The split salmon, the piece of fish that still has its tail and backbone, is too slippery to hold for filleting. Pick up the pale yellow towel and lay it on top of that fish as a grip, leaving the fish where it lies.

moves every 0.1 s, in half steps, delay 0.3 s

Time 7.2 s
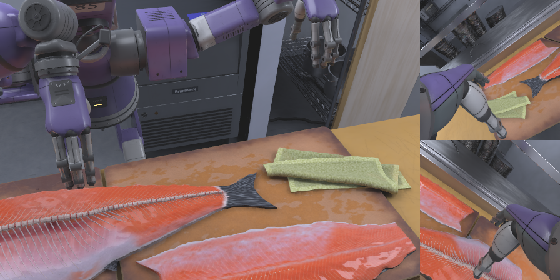C541 R452627377500600500529500404096t515488623i521606624m504606625r487607622e374607401 L554609445500600500471500596096t515512623i521394624m504394625r487393622e545616517

hold
L504512495500502500500
L509528486500506500500
L515550476500510500500
L520564469500514500500
L524578464500516500500
L525584462500516500500
L524588464500516500500
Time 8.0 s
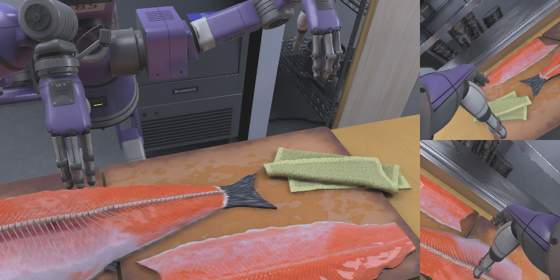C541 R452627377500600500529500404096t515488623i521606624m504606625r487607622e374607401 L557618441500600500477500597096t515512623i521394624m504394625r487393622e547622516

L521592465500516500500
L521596467500516500500
L519594471498514499500
L515586476498514499500
L511574481500512500500
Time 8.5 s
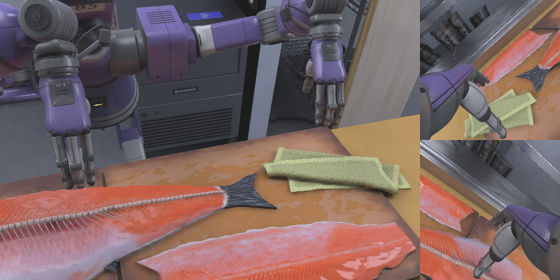C541 R452627377500600500529500404096t515488623i521606624m504606625r487607622e374607401 L563642431500600501492499600096t515512623i521394624m504394625r487393622e550634515

L509558486500510500500
L506546489500508500500
L504526495
L501510498500502500500
hold
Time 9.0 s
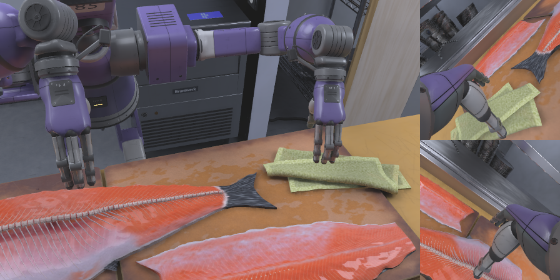C541 R452627376500600500529500404096t515488623i521606624m504606625r487607622e374607401 L566659427500600500501500600096t515512623i521394624m504394625r487393622e550641515

hold
L500502500
L502518501
L502536501
L502550501
L502554501
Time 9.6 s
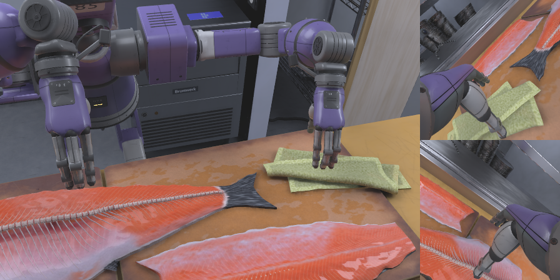C541 R452627377500600500529500404096t515488623i521606624m504606625r487607622e374607401 L566662426500600500503500600096t515512623i521394624m504394625r487393622e550643515

L502550501
L500540500
L501528498
L501520498
L502510501
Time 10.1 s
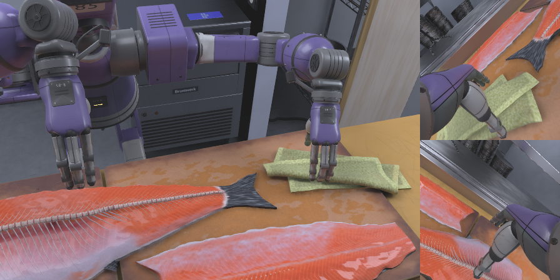C541 R452627377500600500529500404096t515488623i521606624m504606625r487607622e374607401 L567674426500600500503500600096t515512623i521394624m504394625r487393622e550652516

hold
hold
Lt500498501i500502501m500503500r500503500
Lt500496501i500505501m500505500r500505500
Lm500505500r500505500
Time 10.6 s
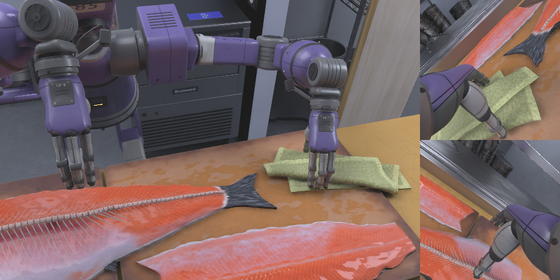C541 R452627377500600500529500404096t515488623i521606624m504606625r487607622e374607401 L567677426500600500503500600096t515512623i521395624m504394625r487394622e549653517

Lt500494501i500506500m500505500r500505500
Lt500493500i500505500m500505500r500505500
Li500505500m500505500r500505500
Lt500495500i500505500m500505500r500505500
Lt500494500i500505500m500505500r500505500
Lt500493500i500505500m500505500r500505500
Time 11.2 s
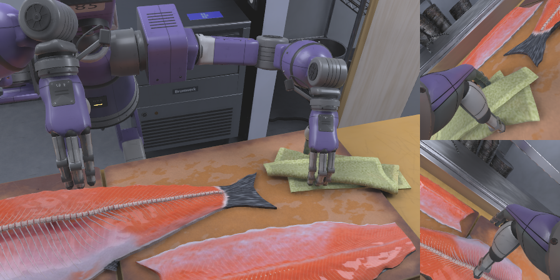C541 R452627377500600500529500404096t515488623i521606624m504606625r487607622e374607401 L567677426500600500503500600084t515503624i521404625m504403625r488402622e549653517

Li500505500m500505500r500505500
Lt500494500i500505500m500505500r500505500
Lt500494500i500505500m500505500r500505500
Lt500494500i500505500m500505500r500505500
Lt500495500i500505500m500505500r500505500
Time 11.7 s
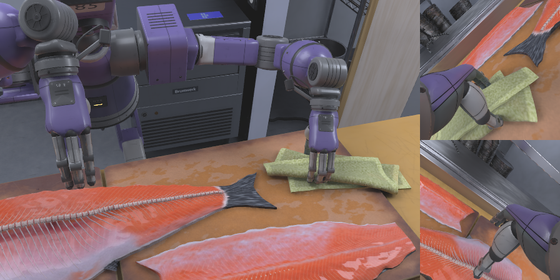C541 R452627377500600500529500404096t515488623i521606624m504606625r487607622e374607401 L567677426500600500503500600071t515496624i521411625m504409625r488409621e549653517

Lt500495500i500505500m500505500r500505500
Lt500496500i500505500m500505500r500505500
Lt500496500i500505500m500505500r500505500
Lt500496500i500505500m500505500r500505500
Lt500496500i500505500m500505500r500505500
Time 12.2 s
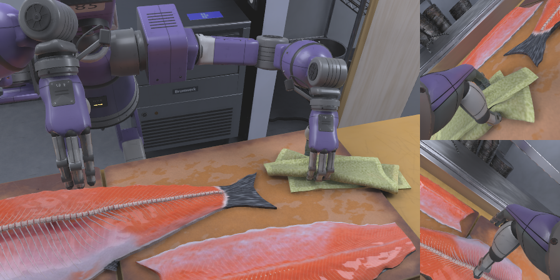C541 R452627377500600500529500404096t515488623i521606624m504606625r487607622e374607401 L567677426500600500503500600054t515488624i521419625m504418625r488417621e549653517

Lt500496500i500505500m500505500r500505500
Lt500496500i500505500m500505500r500505500
Lt500496500i500505500m500505500r500505500
Lt500496500i500505500m500505500r500505500
Lt500496500i500505500m500505500r500505500
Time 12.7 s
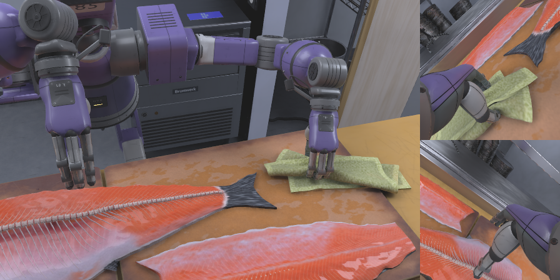C541 R452627377500600500529500404096t515488623i521606624m504606625r487607622e374607401 L567677426500600500503500600043t515484624i521426625m504424625r488424622e549653517

Lt500496500i500505500m500505500r500505500
Lt500496500i500505500m500505500r500505500
Lt500496500i500505500m500505500r500505500
Lt500495500i500505500m500505500r500505500
Lt500495500i500505500m500505500r500505500
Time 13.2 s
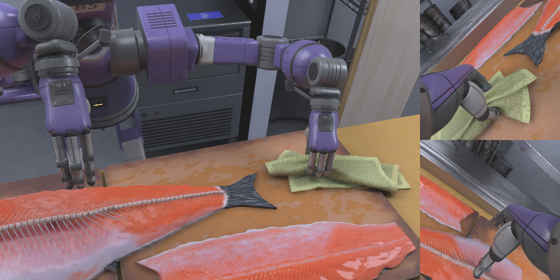C541 R452627377500600500529500404096t515488623i521606624m504606625r487607622e374607401 L567677426500600500503500600030t515478624i521434625m504433625r488432622e549653517

Lt500495500i500506500m500505500r500505500
Lt500494500i500506500m500506500r500505500
Lt500494500i500506500m500506500r500505500
Lt500493499i500507499m500506499r500506500
Lt500492499i500508499m500506499r500506500
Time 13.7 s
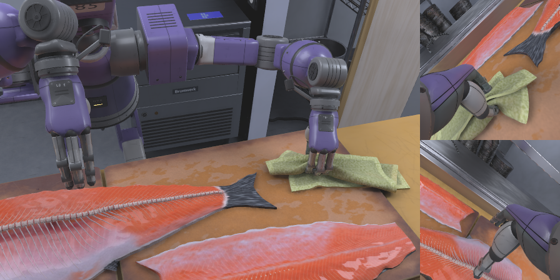C541 R452627377500600500529500404096t515488623i521606624m504606625r487607622e374607401 L567677426500600500503500600020t515474625i521440626m504439626r488439622e550653517

Lt500497499i500508499m500506499r500506500
Li500508498m500506499r500506499
Li500503498m500506499r500506499
Lt500495499i500501499m500506499r500506499
Lm500506499r500504500
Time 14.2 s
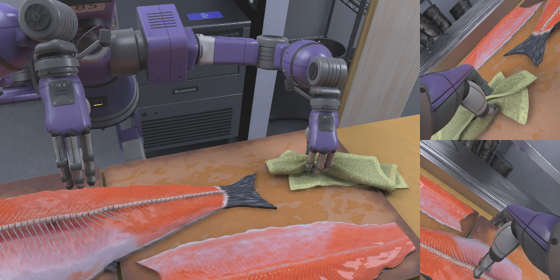C541 R452627377500600500529500404096t515488623i521606624m504606625r487607622e374607401 L567677426500600500503500600013t515474625i521447626m504446626r487447622e550653517

Lt501487497i499506498m500503498
Lt502472491i498515494m501507496
Lt504459482i498523489m501511493
Lt505457480i498525488m501512493
Lm501513493
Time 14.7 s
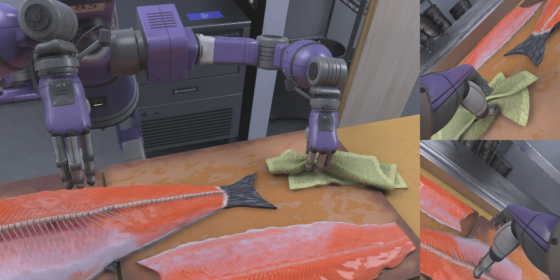C541 R452627377500600500529500404096t515488623i521606624m504606625r487607622e374607401 L567677426500600500503500600009t515472625i521447626m504449626r487452622e550653517

hold
Lt505459480i497526487m502515493
Li497527487
L500500500t505458479i497527486
L500488500t505457478i496527485m503514492
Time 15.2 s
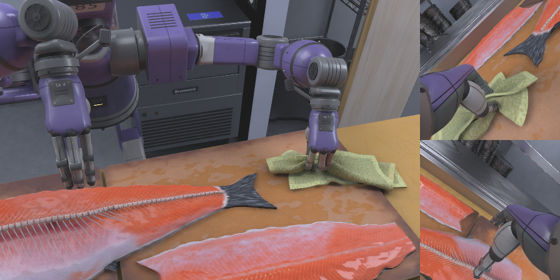C541 R452627377500600500529500404096t515488623i521606624m504606625r487607622e374607401 L567677426500600500503500600004t515468624i521448626m502450626r487452622e550653517

L500474500
L498454499
L496436499m501515492
L493418497
L489406496
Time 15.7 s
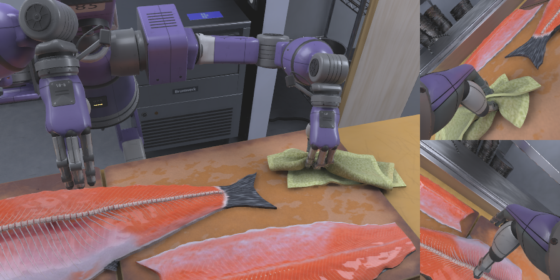C541 R452627377500600500529500404096t515488623i521606624m504606625r487607622e374607401 L567672426500600500503500600004t516468624i522448626m505450626r487452622e550650516

L481400493
L472404490
L464406487
L459412485e488430481
L457422484
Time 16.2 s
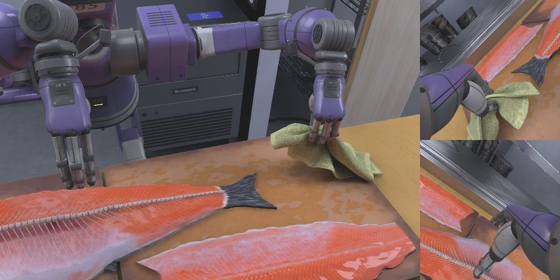C541 R452627377500600500529500404096t515488623i521606624m504606625r487607622e374607401 L564651425500600500503500600003t516468624i522448626m504451627r487452622e550635514

L459436485
L466448487
L474466490
L485482494
L494494498
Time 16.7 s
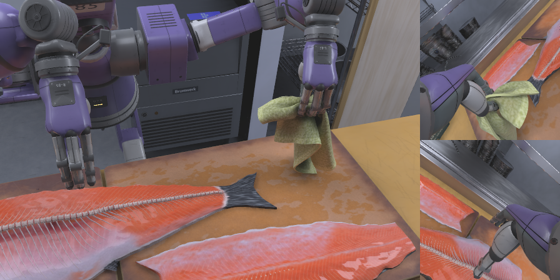C541 R452627377500600500529500404096t515488623i521606624m504606625r487607622e374606401 L553629421500600500503500600003t516468624i522448626m504451627r487453622e546615510

hold
hold
hold
hold
hold
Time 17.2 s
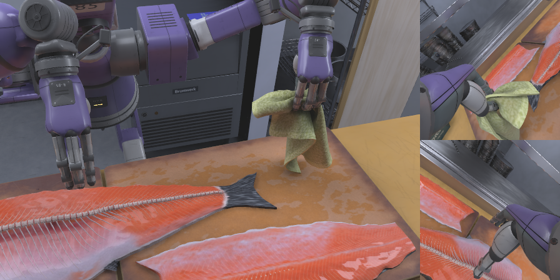C541 R452627377500600500529500404096t515488623i521606624m504606625r487607622e374607401 L551627420500600500503500600003t516468624i522448626m504451627r487453622e545613509

hold
hold
hold
hold
hold
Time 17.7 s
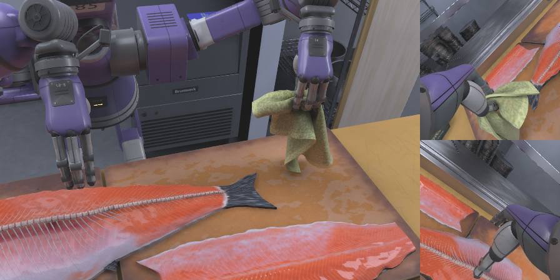C541 R452627377500600500529500404096t515488623i521606624m504606625r487607622e374607401 L551627420500600500503500600003t516468624i522448626m504451627r487453622e545613509

hold
hold
hold
hold
hold
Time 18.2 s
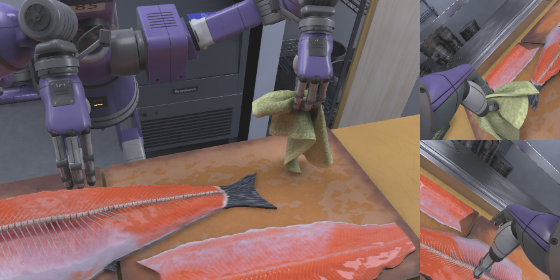C541 R452627377500600500529500404096t515488623i521606624m504606625r487607622e374607401 L551627420500600500503500600003t516468624i522448626m504451627r487453622e545613509

hold
hold
R479500494500504500500 L478498490497500503500
R454500487500506500500 L456498479495500507500
R431500479500510500500 L440498471492500510500
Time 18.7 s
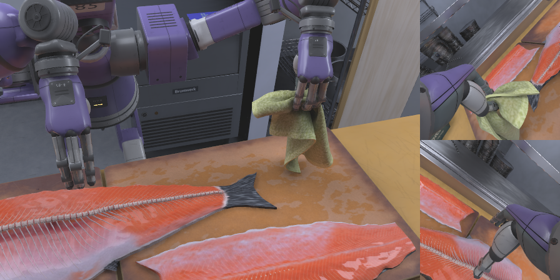C541 R452627377500600500529500404096t515488623i521606624m504606625r487607622e374607401 L551627420500600500503500600003t516468624i522448626m504451627r487453622e545613509

R420500474500512500500 L433498468491498512500
R412500473500514500500 L424498463491498514500
R404500471500514500500 L415496460491498514500
R402500470500514500500 L408496455491498514500
R408500472502512501500 L404496454488498515500
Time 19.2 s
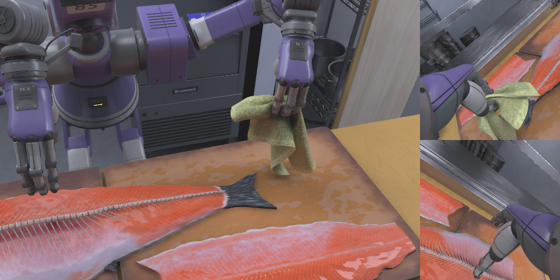C541 R437627372500600500522500402096t515488623i521606624m504606625r487607622e364609402 L537627414493600495502505600003t516468624i522448626m504451627r487453622e545612508

R424500476501510503500 L406498454488498515500
R439500481499510502500 L404498454491498514500
R456500486500508500500 L404496454491498514500
R469500491500506500500 L402496453488498515500
R485500494500504500500 L404500454488498515500
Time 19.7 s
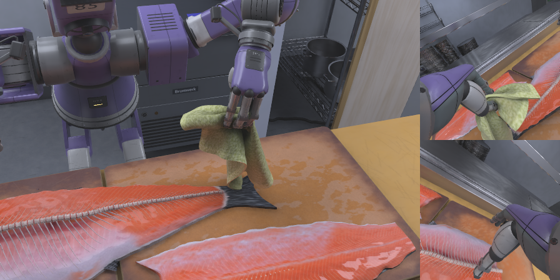C541 R414627365500600500511500401096t515488623i521606624m504606625r487607622e348614406 L513626402481597486499514599003t516467624i522448626m504450627r487453622e542604503

L403506455488498515500t505458479
R500500500 L404514460489498513500
L403522462489498513500e461464456
L406532465489498513500e468476449
L409542468490498515500e474490443
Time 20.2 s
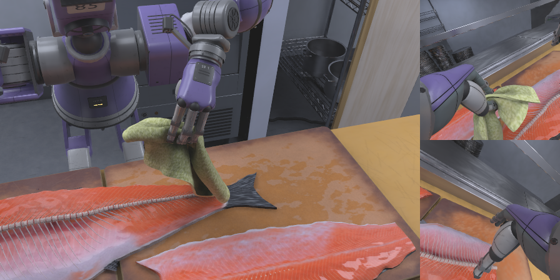C541 R409627363500600500507500400096t515488623i521606624m504606625r487607622e344615408 L487626389470593477495522597003t516467624i522448626m504450627r487453622e534593493

Re499494504 L409554475490498515500e487508431
L412560478490498515500e506538417
L416560479488498515500e519568404
L424558480488498515500e517582404
L434556482488498515500
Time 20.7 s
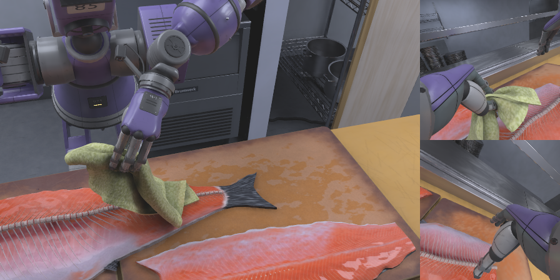C541 R409627363500600500507500400096t515488623i521606624m504606625r487607622e344614408 L459639381459586469491530595003t516466624i522447626m504450627r487453622e527591474

L442554485488498515500
L451552488488498515500
L462550492488498515500i495529485e501578445
L476544495491498514500e509582459
L486538497491498512500e509572471
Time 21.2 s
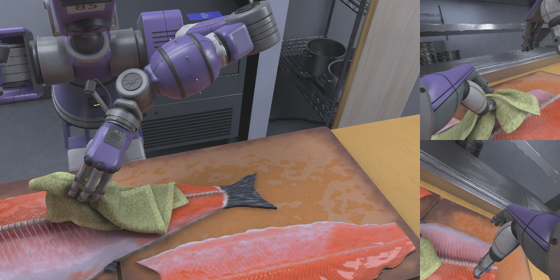C541 R409627363500600500507500400096t515488623i521606624m504606625r487607622e344615408 L444652377451578461486536592002t516466624i522447626m503450627r487453622e528605456

L492528499493498508500e506550483
L496522500495500507500
L500512500
hold
hold
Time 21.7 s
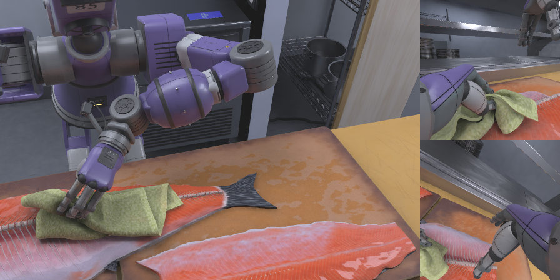C541 R409627363500600500507500400096t515488623i521606624m504606625r487607622e344615408 L438662375444570455480541589002t516465624i522447627m503449627r487453622e529624446

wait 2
Lt504465483i496524489m501511493r500496501
Lt501490497i499499500m500489500r499484503
Lt499522501i500471501m500468500r498466502
Lt499535500i500463499m502460498r499460499
Lt500540499i498467497m502468497r501471497
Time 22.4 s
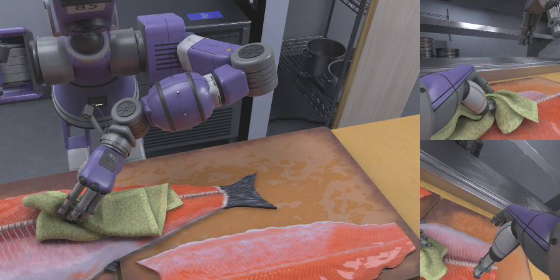C541 R409627363500600500507500400096t515488623i521606624m504606625r487607622e344615408 L438662375443569455480541589004t516465624i522445627m501447627r487448623e529625446

Lt500521499i498481497
Lt500506499i499494498m501495499r501494499
Lt501498500i500499500
L503494503t500498500
L507480505
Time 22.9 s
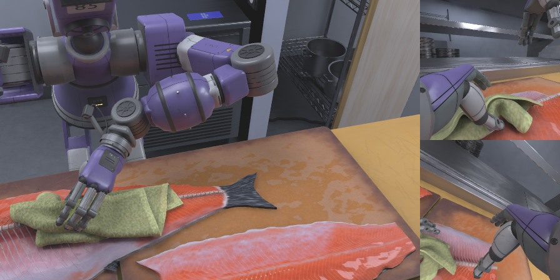C541 R409627363500600500507500400096t515488623i521606624m504606625r487607622e344615408 L438662375443569455480542589080t515502624i521406625m504406625r487408622e529625446

L513462511
L520448516
L528436521t500505500i500495500m500495500r500495500
L537424527t500511499i500489499m500489500r501490500
L543420533t500512499i500489499m500488500
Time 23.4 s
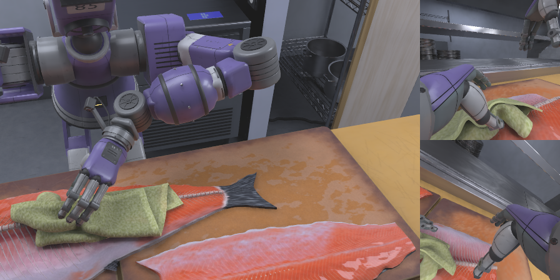C541 R409627363500600500507500400096t515488623i521606624m504606625r487607622e344615408 L441655377443569455480542589078t515500624i521407626m504406625r487406622e531620450

L548422537i500493499r500492499
L548430537
L544444531
L536456524r500499500
L527468519
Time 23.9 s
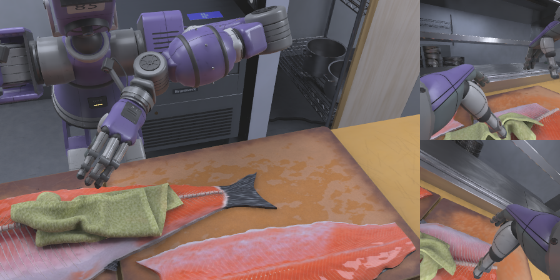C541 R409627363500600500507500400096t515488623i521606624m504606625r487607622e344615408 L452636386443569455480542589096t515512623i521394624m504394625r487394621e538609469

L517482511
L507492505
L502498501
hold
hold
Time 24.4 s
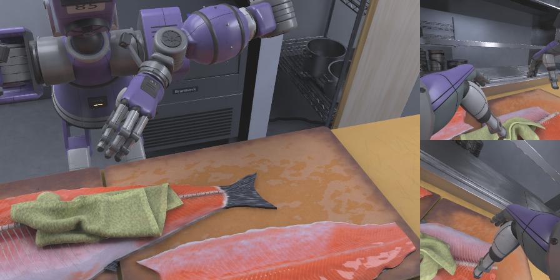C541 R409627363500600500507500400096t515488623i521606624m504606625r487607622e344615408 L458629390443569455480542589096t515512623i521395624m504394625r487393621e541607479

hold
hold
hold
hold
hold
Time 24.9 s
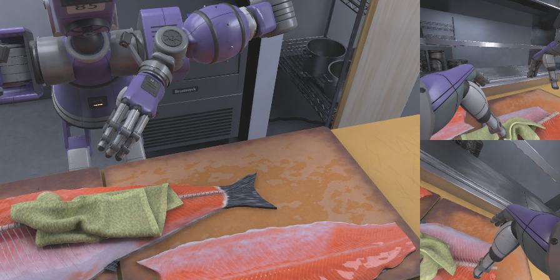C541 R409627363500600500507500400096t515488623i521606624m504606625r487607622e344615408 L458629390443569455480542589096t515512623i521395624m504394625r487393621e541607479

hold
hold
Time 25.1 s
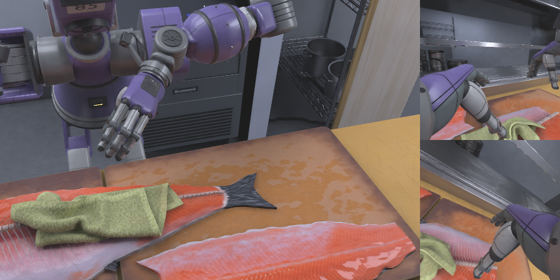C541 R409627363500600500507500400096t515488623i521606624m504606625r487607622e344615408 L458629390443569455480542589096t515512623i521395624m504394625r487393621e541607479

hold
hold
hold
hold
hold
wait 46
done
